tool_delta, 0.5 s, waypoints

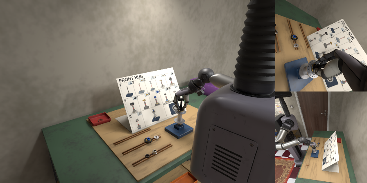R 213 397 781, 0 100 0, -88 0 48, 11, tips 12 26 104, 21 48 106, 5 50 104, -8 34 49. Base. Camera 549, 0 37 93, 100 1 0

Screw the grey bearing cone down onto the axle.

R499498508501501631489t502512496i498492497m500494498r500502497 B500500500
